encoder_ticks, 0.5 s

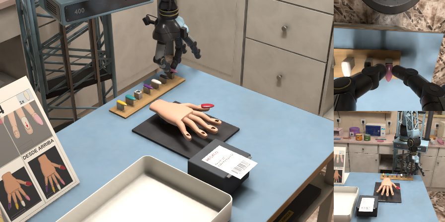R joints 3 28 23 142 -40 15 -50, 434 130 874, -1 2 -100, -29 96 2, 7, tips 0 -17 176, 30 108 169, 0 14 178, -30 108 170. Torso joints 525. Camera 1779 -735 1751, -71 45 -55, 54 84 -2
2079,2371,2312,3663,1596,2220,1475,7,0,-17,176,30,108,169,0,14,178,-30,108,170,525

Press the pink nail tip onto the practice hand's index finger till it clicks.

2061,2380,2291,3663,1583,2206,1487,0,0,-13,174,30,107,170,0,8,176,-30,107,170,525
